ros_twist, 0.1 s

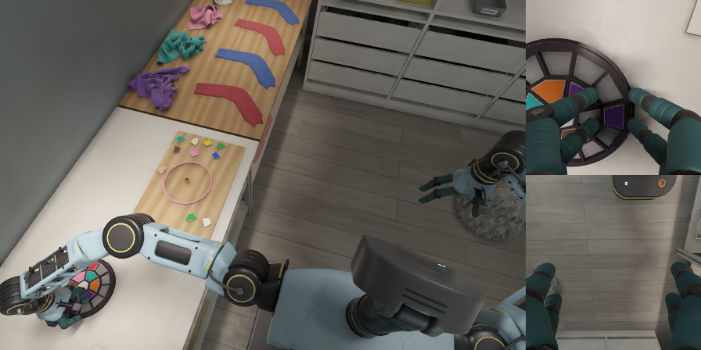R 412 -211 1091, 0 0 -100, 0 100 0, 112, tips 19 -66 131, 19 66 131, -19 66 131, -19 -66 131. L -102 719 823, 0 -8 -100, -99 -12 0, 29, tips 19 22 131, 19 -22 130, -19 -23 131, -19 23 131. Base. Camera -54 178 1791, 49 12 -86, 28 -96 2

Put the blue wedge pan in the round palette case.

right_twist: {linear: {x: 0.000, y: 0.000, z: 0.000}, angular: {x: 0.00, y: 0.00, z: 0.00}}
right_gripper: {position: 0.112}
right_thumb: {thumb_x: 0.000, thumb_y: 0.000, thumb_z: 0.000}
right_index: {index_x: 0.000, index_y: 0.000, index_z: 0.000}
right_middle: {middle_x: 0.000, middle_y: 0.000, middle_z: 0.000}
right_ring: {ring_x: 0.000, ring_y: 0.000, ring_z: 0.000}
left_twist: {linear: {x: 0.082, y: -0.033, z: 0.069}, angular: {x: 0.01, y: -0.01, z: -0.09}}
left_gripper: {position: 0.031}
left_thumb: {thumb_x: 0.000, thumb_y: 0.000, thumb_z: 0.000}
left_index: {index_x: 0.000, index_y: 0.000, index_z: 0.000}
left_middle: {middle_x: 0.000, middle_y: 0.000, middle_z: 0.000}
left_ring: {ring_x: 0.000, ring_y: 0.000, ring_z: 0.000}
cmd_vel: {linear: {x: 0.000, y: 0.000}, angular: {z: 0.00}}
